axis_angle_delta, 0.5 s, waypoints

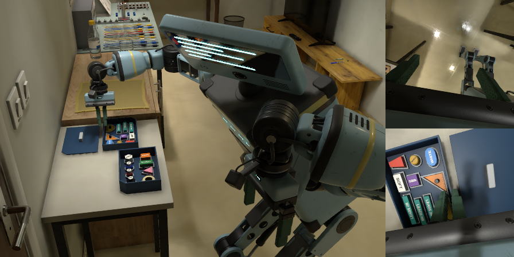R 467 -561 844, 5 26 -97, 98 -21 0, 10. L 297 362 1095, 0 0 -100, 0 -100 0, 110. Base. Camera 636 839 1641, -32 -80 -52, -93 37 0

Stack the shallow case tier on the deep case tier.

right position: 0.1 0.1 -3.3; rotation: -0.21 -0.21 0.95 0.1; gripper: 1.0
left position: 0.0 0.0 0.0
